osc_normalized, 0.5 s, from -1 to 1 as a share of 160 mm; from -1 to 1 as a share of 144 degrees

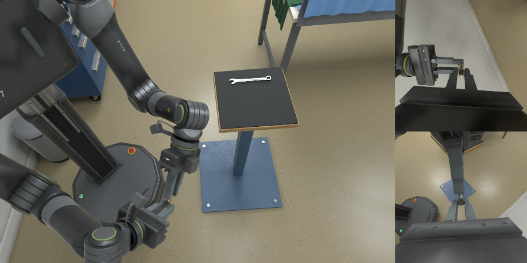R 548 31 157, -7 70 -71, 97 21 11, 16. L 538 65 184, 22 -69 -69, -1 71 -70, 16. Camera 751 -19 824, -38 35 -86, 74 67 -5

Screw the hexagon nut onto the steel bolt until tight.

[0.000, 0.000, 0.000, 0.000, 0.000, 0.000, 0.99, -0.001, -0.004, -0.005, 0.001, -0.008, -0.007, 0.44]
